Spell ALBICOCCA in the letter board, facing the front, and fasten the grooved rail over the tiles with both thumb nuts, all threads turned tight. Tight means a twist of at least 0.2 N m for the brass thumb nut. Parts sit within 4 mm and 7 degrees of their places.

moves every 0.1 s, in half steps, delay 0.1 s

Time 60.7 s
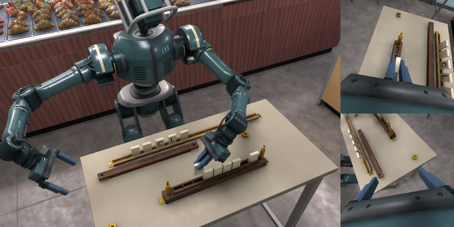C543 R407702391564577502503500400110e354671462 L516713407439576475462500593011e567686493

L500544500
L500548500
L500544500
L500532500
L499524502
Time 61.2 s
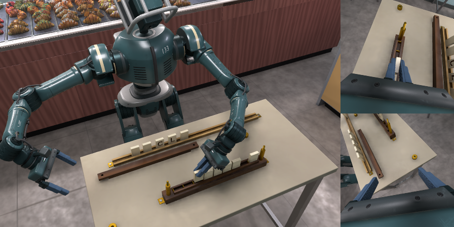C543 R407702391564577503503500400110e354671462 L516723407439576475462500593011e566691494

L500520500
L500518500
L500510500
hold
hold
hold
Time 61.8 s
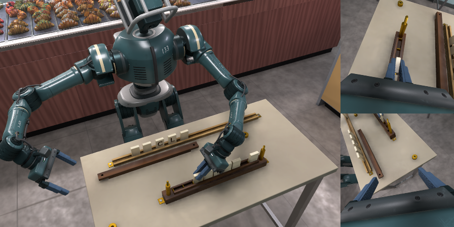C543 R407702391564577502503500400110e354671462 L516727407439575475462501593011e566693494

L500502500500500500519
hold
hold
hold
L500496500
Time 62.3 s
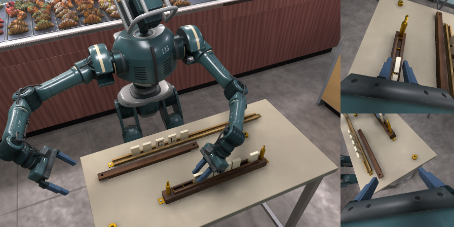C543 R407702391564577503503500400110e354671462 L516728407439575475462500593030e566693494

L500476500
L497454501500500500504
L484442511
L465446523
L439466537
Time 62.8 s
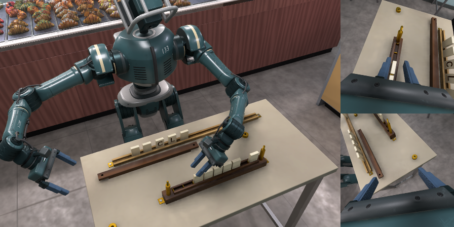C543 R407702391564577503503500400110e354671462 L514718409439575475462501593034e567690494

L420488549
L411502555
L411506556
L412506554
L411508556
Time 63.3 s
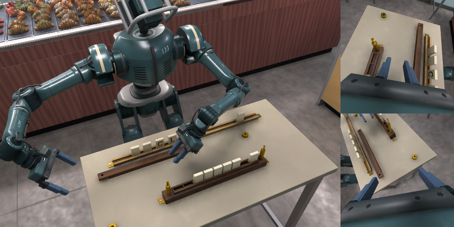C543 R407702391564577503503501400110e354671462 L489716424439575475462501593034e568693496

L411508555
L412506554
L411506556
L411508555
L412510554
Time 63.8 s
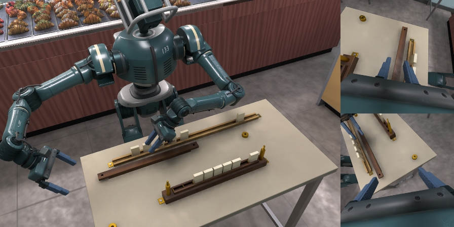C543 R407702391564577503503500400110e354671462 L464718440439575475462501593034e560696492

L419514551
L442520537
L465522523
L484516511
hold
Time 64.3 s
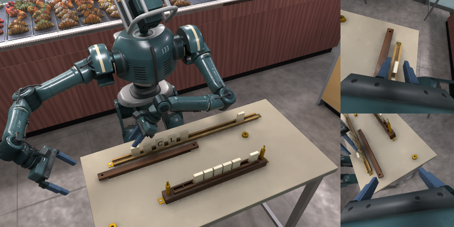C543 R407702391564577503503500400110e354671462 L450722449439575475462500593034e552700490

hold
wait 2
L501514498
L501530498
L502538501
L502538501
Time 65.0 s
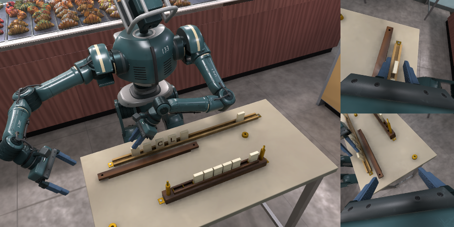C543 R407702391564577502503500400110e354671462 L450725449439575475463500593034e552701490

L500534500
L500528500
L500516500
hold
hold
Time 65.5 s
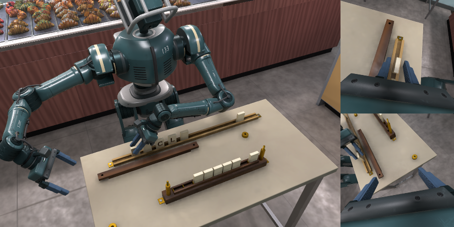C543 R407702391564577502503500400110e354671462 L451733449439575475463500593034e552705493

L500500500500502500466
hold
L500498500500500500500
hold
hold
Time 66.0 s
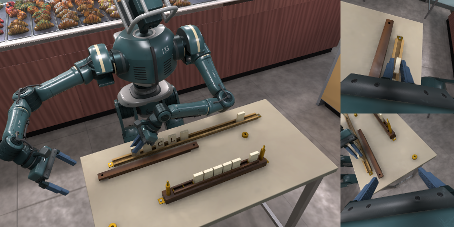C543 R407702391564577502503500400110e354671462 L450733449438575475463500593012e552705493

L500500500
L500496500
L500476500
L500452500
L505430496
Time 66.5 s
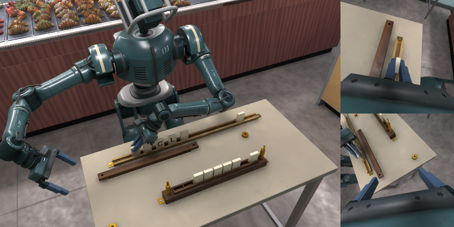C543 R407702391564577503503500400110e354671462 L451729449438575475463500593011e553703491

L512418489
L532432471
L554456451
L570476437
L576490432
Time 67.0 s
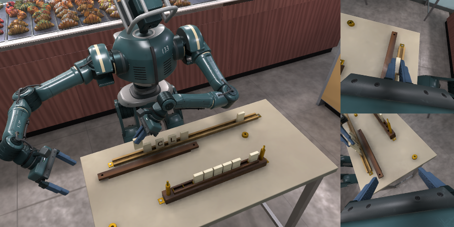C543 R407702391564577502503500400110e354671462 L458714442439575475463500593011e556695489

L577498430
L578498428
L577498430
L577498430
L574500426
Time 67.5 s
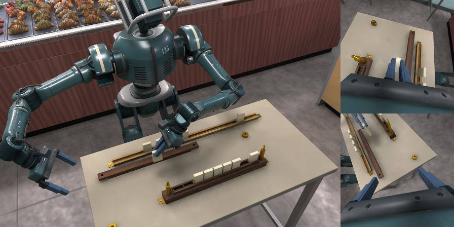C543 R407702391564577502503500400110e354671462 L479712423439575476463500593011e561691490

L567502422
L555512423
L540524428
L523536451
L509540478
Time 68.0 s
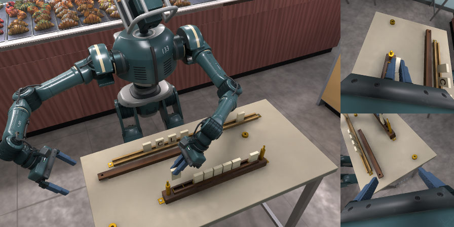C543 R407702391564577502503500400110e354671462 L496716401439575476463500593011e554686484

L501526494
L499510497
L498502499
hold
hold
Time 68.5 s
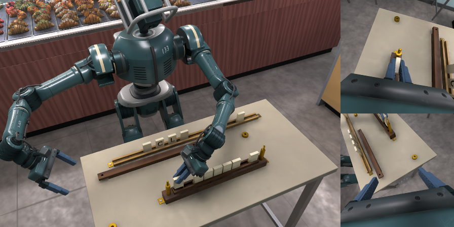C543 R407702391564577502503500400110e354671462 L496721399439575475463501593011e553687484

L500510500500498500500
L499520502
L499522502
L502520501
L500520500
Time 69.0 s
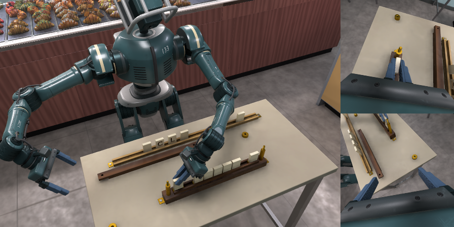C543 R407702391564577502503500400110e354671462 L496724399439575475462501593011e553689485

L500518500
L500510500
hold
L500502500501500498500
hold
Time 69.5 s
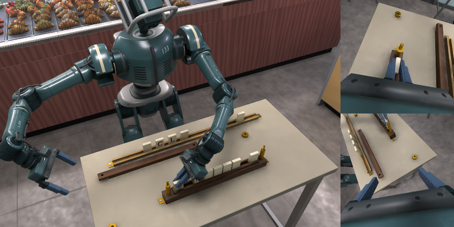C543 R407702391564577502503500400110e354671462 L496727399439575475462501593011e552690485

L500502500500500500519
hold
hold
hold
L500496500
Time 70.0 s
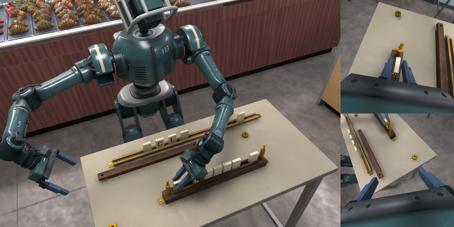C543 R407702391564577503503500400110e354671462 L496728399440576475462501593030e552690485

L500474500
L501452503501500498504
L499444521503500495500
L496450545505500492500
L495470572506500483500e543494522
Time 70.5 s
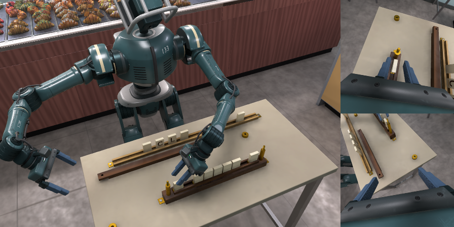C543 R407702391564577503503500400110e354671462 L496718403442578476462500592034e557686486

L495494596511500474500
L494508605515500469500
L494512605514502466500
L496512601514502466500
L497512599517500466500
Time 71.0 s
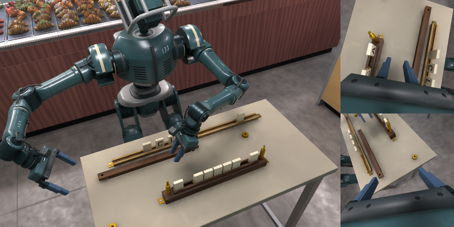C543 R407702391564577503503501400110e354671462 L495717429464592484462501593034e566683491

L496512601517500466500
L496512606515502465500
L496512606515502469500
L494516600513500475500
L494522574509500482500
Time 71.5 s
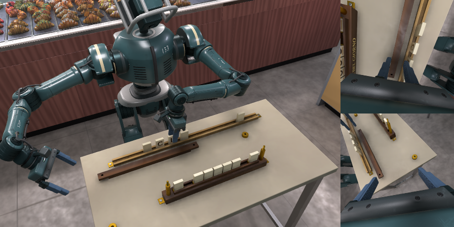C543 R407702391564577503503501400110e354671462 L494720457493600496463501593034e565679489

L494524543
L496516521
L499506509503500499500
hold
hold
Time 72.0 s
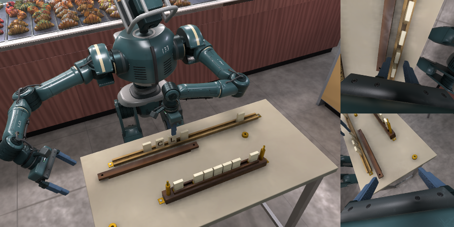C543 R407702391564577503503500400110e354671462 L493724466499600499462501593034e565680489

L500516500
L500532500
L500538500
L500538500
L500534500
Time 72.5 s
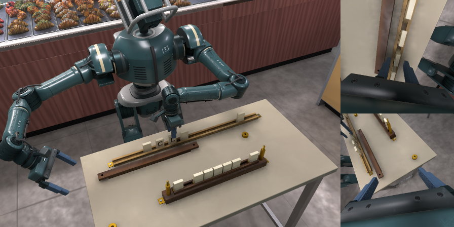C543 R407702391564577502503500400110e354671462 L493731466499600500463500593034e565684490

L500526500500502500466
L500514500
L500504500
hold
hold
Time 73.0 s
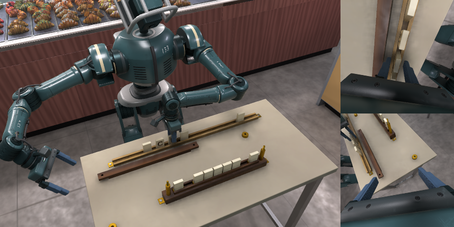C543 R407702391564577502503500400110e354671462 L493735466499600500463500593034e565686491

hold
hold
hold
hold
hold
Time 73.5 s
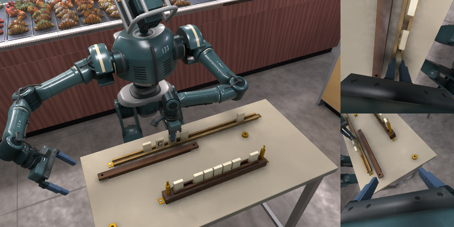C543 R407702391564577502503500400110e354671462 L493735466499600500463500593011e565686491

L500496500
L500476500
L500452500
L504430498
L513418494500494500500e511438493
L537430486500468500500e528438508
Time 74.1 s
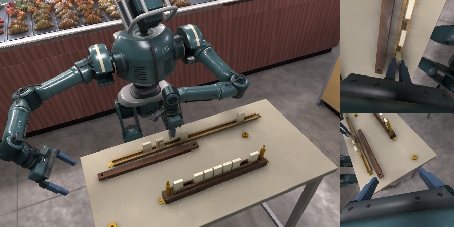C543 R407702391564577503503500400110e354671462 L494723465499600499463500593011e566677489

L561452477500442500500
L571474473502426501500
L565488475500420500500
L559494478501416498500
L556496478501416498500
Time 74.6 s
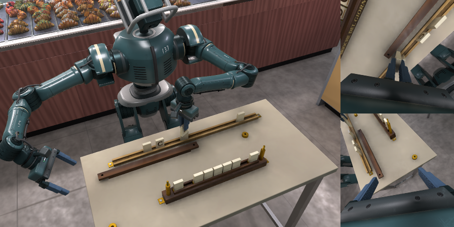C543 R407702391564577503503500400110e354671462 L508714460499600499421500561011e574672495

L555496480500416500500
L552496481500416500500
L549496481501418498500
L548496483499418497500
L547496482498416499500
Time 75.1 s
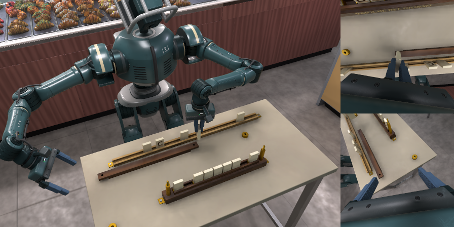C543 R407702391564577502503500400110e354671462 L524713454500600500402500478011e581671503

L549496481500416500500
L549496481500416500500
L549496481500416500500
L549496481500418500500
L553496479501416498500
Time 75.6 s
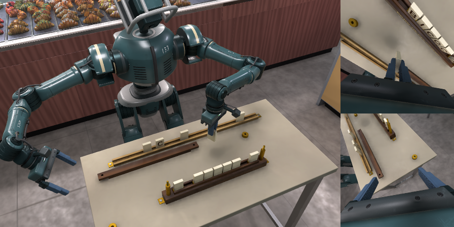C543 R407702391564577502503500400110e354671462 L538711448500600500448500415011e585671507

L557496477499416497500
L561494477498416499500
L570494471498418499500
L576494460500424500500
L570496445500452500500
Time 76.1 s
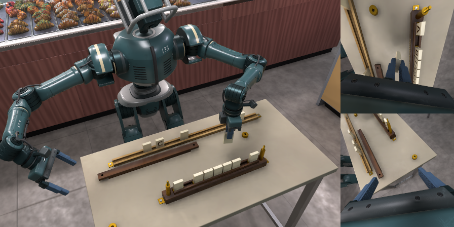C543 R407702391564577502503500400110e354671462 L555710441501600500524499403011e586670508

L559498435
L539508444
L519516462
L507512481498502499500
L501504494
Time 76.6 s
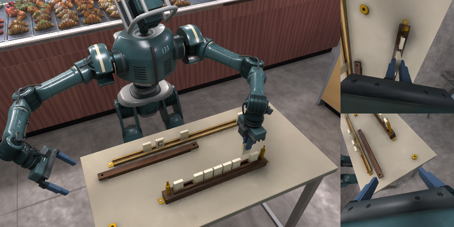C543 R407702391564577502503500400110e354671462 L567712428501600500537500407011e581669502

hold
L498500499
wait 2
L500508500
L499520502
L499536502501498503500
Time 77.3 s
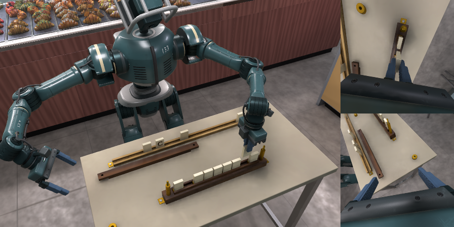C543 R407702391564577502503500400110e354671462 L567713427501600499537499407011e580669501

L500544500
L500546500500500500500
L500542500
L500532500
L500524500
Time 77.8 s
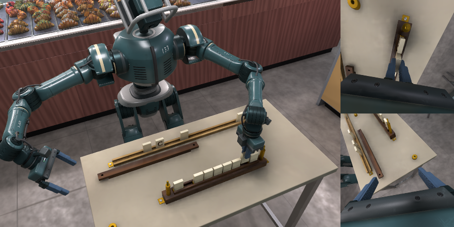C543 R407702391564577503503500400110e354671462 L567725427500600500537500407011e580675502

L500520500
L500520500
hold
L500502500
hold
